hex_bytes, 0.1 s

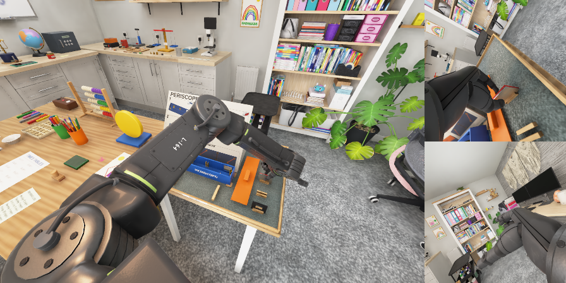R 527 230 -30, -19 15 97, 92 -31 23, 81, tips 13 -10 103, 18 89 104, 3 90 105, -11 90 102, -24 88 86. L 223 540 437, -30 95 10, -33 -1 -94, 9, tips 12 -23 105, 13 -54 105, 5 -36 63, -8 -34 55, -18 -33 50. Base. Head 40 39. Camera 596, 0 63 77, 100 0 0

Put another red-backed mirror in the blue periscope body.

800800800800800800000800800800800800800800800800800800800800800800800800800800800800E917FF7D8800804810801800800800800800800800800800800800800800800
